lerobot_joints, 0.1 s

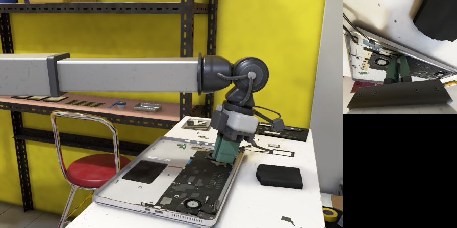R joints -63 91 278 280 -7 -105 -27, 429 935 29, -1 -27 -96, 100 0 0, 8. Camera 1028 590 324, -90 33 -28, 35 94 1
{"j1.pos": -63.5, "j2.pos": 91.4, "j3.pos": 278.4, "j4.pos": 280.0, "j5.pos": -6.8, "j6.pos": -105.3, "j7.pos": -27.3, "grip.pos": 8}

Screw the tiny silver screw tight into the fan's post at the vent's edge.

{"j1.pos": -64.3, "j2.pos": 91.3, "j3.pos": 271.8, "j4.pos": 273.4, "j5.pos": -13.4, "j6.pos": -99.8, "j7.pos": -57.7, "grip.pos": 9}
